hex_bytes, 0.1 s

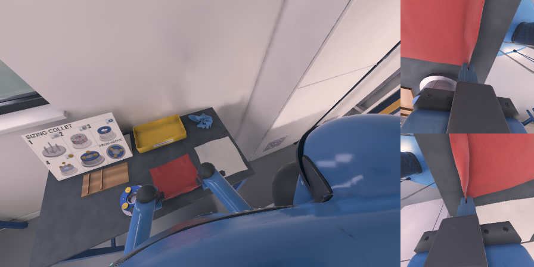R 19 819 244, -3 100 6, -38 -7 92, 2. L -213 817 150, -2 100 7, 38 7 -92, 2. Base. Camera 848, 0 81 58, 100 0 0

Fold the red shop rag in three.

80381E7CD8197FC7FFFBB7FF7F17E67DF7F2801FFF800800800
